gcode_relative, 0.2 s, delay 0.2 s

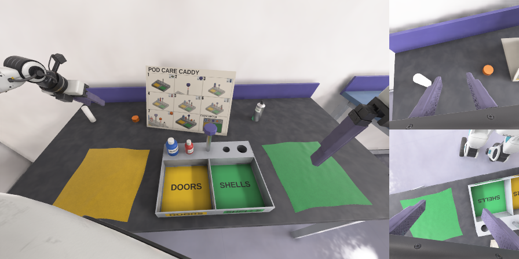R 379 -240 279, 0 0 -100, 0 100 0, 128. L 517 626 154, 55 14 -82, 26 -97 1, 56. Base. Head 18 46. Camera 146 25 533, 66 21 -72, 31 -95 0

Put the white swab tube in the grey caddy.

T2 G91 G1 X3.0 Y40.2 Z-4.5 A0.0 B0.2 C6.7 S55.9
